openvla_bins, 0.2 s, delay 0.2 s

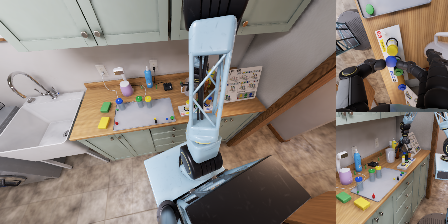R 191 -108 893, 0 58 81, 7 -81 58, 23, tips 0 -26 158, 30 97 176, 0 21 161, -30 94 176. Camera 1733, 0 -58 -81

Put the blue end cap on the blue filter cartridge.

170 118 134 127 116 114 14 128 128 128 128 128 128 128 128 128 128 128 128
